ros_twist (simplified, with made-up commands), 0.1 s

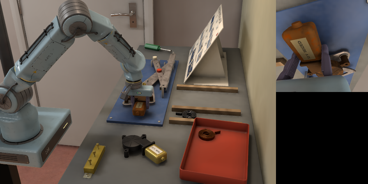R 483 196 35, 0 0 -100, -100 -1 0, 49. Base. Camera 769 -1007 727, -19 87 -46, 98 20 -4

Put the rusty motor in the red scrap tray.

twist: {linear: {x: 0.002, y: 0.003, z: 0.032}, angular: {x: 0.00, y: 0.00, z: 0.00}}
gripper: {position: 0.039}
cmd_vel: {linear: {x: 0.000, y: 0.000}, angular: {z: 0.00}}
